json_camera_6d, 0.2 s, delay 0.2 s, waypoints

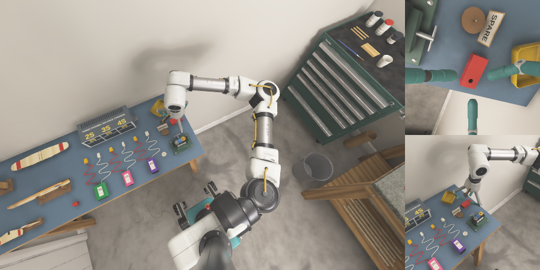R -141 -85 938, -13 17 98, -34 -93 12, 47, tips 0 -30 168, 26 15 168, -26 15 168. Camera 890, 0 -36 -93
{"arm": {"position": [-0.141, -0.085, 0.938], "rotation": [-0.931, 0.315, -0.183, -0.338, -0.934, 0.117], "gripper": 0.047, "thumb": [0.000, -0.030, 0.168], "index": [0.026, 0.015, 0.168], "middle": [-0.026, 0.015, 0.168]}}

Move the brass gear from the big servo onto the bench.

{"arm": {"position": [-0.121, -0.039, 0.888], "rotation": [-0.983, 0.068, -0.173, -0.093, -0.985, 0.142], "gripper": 0.048, "thumb": [0.000, -0.031, 0.168], "index": [0.027, 0.015, 0.168], "middle": [-0.026, 0.015, 0.168]}}
